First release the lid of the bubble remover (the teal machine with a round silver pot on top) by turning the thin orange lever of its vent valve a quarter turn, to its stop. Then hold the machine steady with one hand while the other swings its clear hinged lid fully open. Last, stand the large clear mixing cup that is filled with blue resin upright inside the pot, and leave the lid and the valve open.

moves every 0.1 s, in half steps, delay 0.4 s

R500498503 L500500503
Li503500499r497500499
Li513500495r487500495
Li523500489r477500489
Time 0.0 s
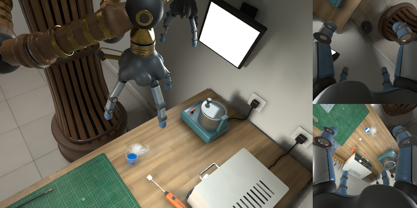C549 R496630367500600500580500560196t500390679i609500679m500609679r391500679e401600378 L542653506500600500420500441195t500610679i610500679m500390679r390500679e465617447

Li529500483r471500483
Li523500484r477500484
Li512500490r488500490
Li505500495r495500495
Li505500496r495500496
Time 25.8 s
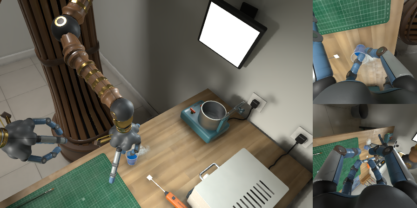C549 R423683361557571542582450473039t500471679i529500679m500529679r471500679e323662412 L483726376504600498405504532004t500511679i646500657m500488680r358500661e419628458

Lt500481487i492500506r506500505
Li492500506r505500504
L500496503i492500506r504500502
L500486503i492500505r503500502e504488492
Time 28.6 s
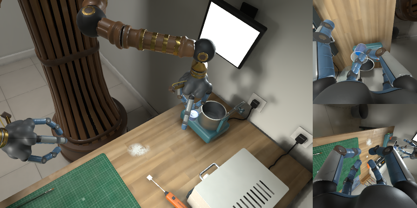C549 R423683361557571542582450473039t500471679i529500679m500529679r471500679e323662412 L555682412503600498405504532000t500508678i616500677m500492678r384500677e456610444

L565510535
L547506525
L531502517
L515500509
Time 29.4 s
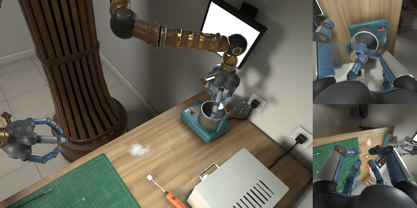C549 R424683361557571542582450473039t500471679i529500679m500529679r471500679e323662412 L583685425503600499405503532000t500508678i616500677m500492678r384500677e479611447

L500514503
L498534504500502500500
L499556506
L501572504e514530512
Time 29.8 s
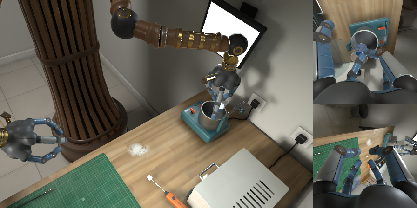C549 R423683361557571542582450473039t500471679i529500679m500529679r471500679e323662412 L584685426504600498405504532000t500508678i616500677m500492678r384500677e479611447

L501574502
L500566503
L498546504
L500530503
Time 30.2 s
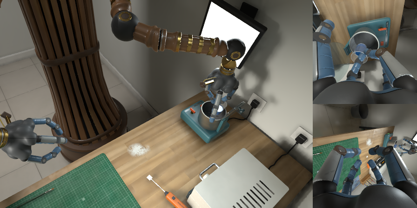C549 R423683361557571542582450473039t500471679i529500679m500529679r471500679e323662412 L584695426503600499406504533000t500508678i616500677m500492678r384500677e480617449

L500520503
L499516506
L501508504
hold
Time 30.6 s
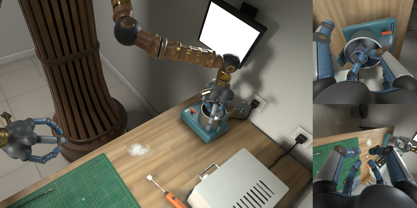C549 R424683361557571542582450473039t500471679i529500679m500529679r471500679e323662412 L584707426503600499406504533000t500508678i616500677m500492678r384500677e481622451

hold
Lt500486491m500521486r501500500
Lt500495497m500507496
L500500503t500501500m500499500r499500500
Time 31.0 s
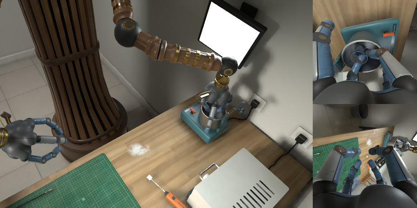C549 R423683361557571542582450473039t500471679i529500679m500529679r471500679e323662412 L584710426504600499406504533000t500508678i616500677m500492678r384500677e481624451

Lt500501500m500499500r499500500
Lt500501500m500498500
Lt500502499m500498499
Lt500505499i506500497m500494499r495500497
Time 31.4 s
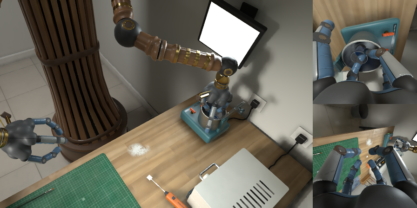C549 R423683361557571542582450473039t500471679i529500679m500529679r471500679e323662412 L584710426504600499406504533000t500509678i616500677m500491679r385500677e481624451

Lt500506500i516500491m500494500r484500491
Lt500504501i517500491r480500488
Li516500490r481500487
Li513500491r487500491
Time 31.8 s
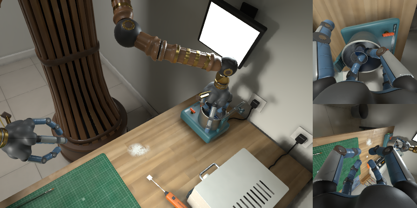C549 R423683361557571542582450473039t500471679i529500679m500529679r471500679e323662412 L584710426504600499406504533003t500512678i616500677m500489678r383500677e481624451

Li512500491r491500494
Li509500493r495500496
Lr498500498
Lr497500497
